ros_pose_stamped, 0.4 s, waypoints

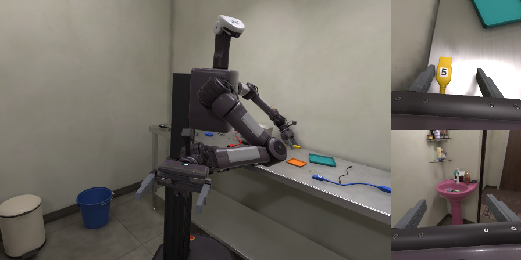R 82 -687 257, 2 -100 -7, -100 -2 2, 110. L 538 602 19, 58 -32 -74, -48 -88 0, 76. Base. Camera 218 -1055 506, -23 94 -26, 96 26 6
right_pose: {position: {x: 0.0819, y: -0.6865, z: 0.2574}, orientation: {x: 0.529, y: -0.505, z: 0.483, w: 0.482}}
right_gripper: {position: 0.1100}
left_pose: {position: {x: 0.5383, y: 0.6021, z: 0.0190}, orientation: {x: 0.905, y: -0.233, z: 0.346, w: 0.090}}
left_gripper: {position: 0.0758}
base: {forward: 0.0000, left: 0.0000, turn_left: 0.000}

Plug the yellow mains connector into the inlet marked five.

right_pose: {position: {x: 0.0819, y: -0.6865, z: 0.2574}, orientation: {x: 0.529, y: -0.505, z: 0.482, w: 0.482}}
left_pose: {position: {x: 0.5378, y: 0.6018, z: 0.0194}, orientation: {x: 0.905, y: -0.233, z: 0.345, w: 0.091}}
left_gripper: {position: 0.0371}
